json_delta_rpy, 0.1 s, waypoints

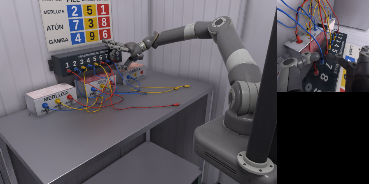R 784 125 165, 24 89 -38, -8 41 91, 18, tips 0 -22 158, 30 121 160, 0 19 160, -30 125 157. Base. Camera -266 682 475, 76 -52 -39, -58 -82 -2

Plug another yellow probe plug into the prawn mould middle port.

{"arm": {"position": {"x": -70.7, "y": -23.6, "z": 15.3}, "rotation": {"roll": 0.0, "pitch": 0.2, "yaw": 0.1}, "grip": 0.11, "thumb": {"thumb_x": 0.0, "thumb_y": 1.4, "thumb_z": -0.1}, "index": {"index_x": 0.0, "index_y": 4.5, "index_z": -4.0}, "middle": {"middle_x": 0.0, "middle_y": -0.2, "middle_z": -0.3}, "ring": {"ring_x": 0.0, "ring_y": -0.7, "ring_z": 0.3}}, "base": {"forward": -0.3, "left": 0.0, "turn_left": 0.0}}
